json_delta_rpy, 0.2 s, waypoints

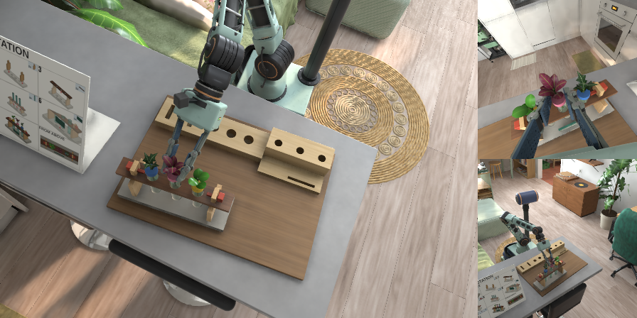R 587 -104 197, 74 -10 -66, -15 -99 -1, 30. Base. Camera 893 77 974, -45 -6 -89, -34 94 10

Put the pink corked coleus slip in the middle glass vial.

{"arm": {"position": {"x": -1.2, "y": 0.0, "z": -7.0}, "rotation": {"roll": 0.1, "pitch": 0.1, "yaw": 0.0}, "grip": 0.20}, "base": {"forward": -0.1, "left": 0.0, "turn_left": 0.0}}
